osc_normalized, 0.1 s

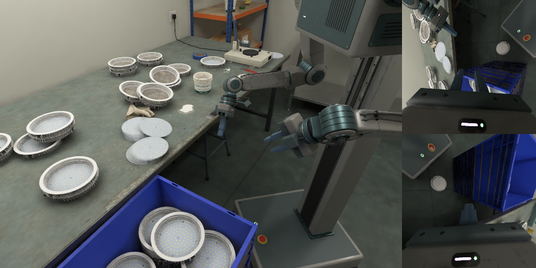R 370 -163 792, 33 47 -82, 47 67 57, 0. L 287 120 941, 41 -58 -71, -41 58 -71, 26. Camera 607 657 1412, -15 -79 -59, -98 19 -1

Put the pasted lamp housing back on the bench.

[0.002, 0.003, -0.012, 0.000, 0.000, 0.000, 1.00, -0.002, 0.000, -0.012, 0.000, 0.000, 0.000, 0.52]
